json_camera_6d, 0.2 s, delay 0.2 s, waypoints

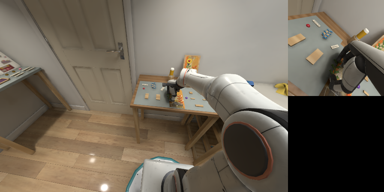R 202 5 763, 1 74 68, -2 -68 74, 35, tips 22 28 162, 21 107 164, 9 62 106, -14 57 94, -30 55 85. Base. Camera 536, 0 -73 -69
{"arm": {"position": [0.202, 0.005, 0.763], "rotation": [-1.000, 0.016, -0.008, -0.017, -0.675, 0.737], "gripper": 0.035, "thumb": [0.022, 0.028, 0.162], "index": [0.021, 0.107, 0.164], "middle": [0.009, 0.062, 0.106], "ring": [-0.014, 0.057, 0.094], "little": [-0.030, 0.055, 0.085]}, "base": [0.000, 0.000, 0.000]}

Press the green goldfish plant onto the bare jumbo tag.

{"arm": {"position": [0.200, 0.011, 0.759], "rotation": [-1.000, 0.019, -0.006, -0.017, -0.674, 0.739], "gripper": 0.036, "thumb": [0.022, 0.028, 0.162], "index": [0.022, 0.106, 0.164], "middle": [0.009, 0.061, 0.106], "ring": [-0.014, 0.057, 0.093], "little": [-0.030, 0.056, 0.084]}, "base": [0.000, 0.000, 0.000]}
